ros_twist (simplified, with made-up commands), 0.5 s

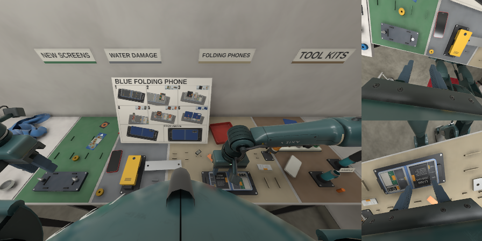R 298 -168 869, -7 0 -100, 0 100 0, 53. L 248 385 1030, 0 -1 -100, 1 -100 1, 43. Base. Head 0 46. Camera 110 0 1360, 69 0 -72, 0 -100 0

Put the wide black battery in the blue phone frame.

right_twist: {linear: {x: -0.028, y: 0.000, z: -0.026}, angular: {x: 0.00, y: -0.11, z: 0.00}}
right_gripper: {position: 0.001}
left_twist: {linear: {x: 0.000, y: 0.000, z: 0.000}, angular: {x: 0.00, y: 0.00, z: 0.00}}
left_gripper: {position: 0.043}
cmd_vel: {linear: {x: 0.000, y: 0.000}, angular: {z: 0.000}}
head: {pan: 0.00, tilt: 0.00}
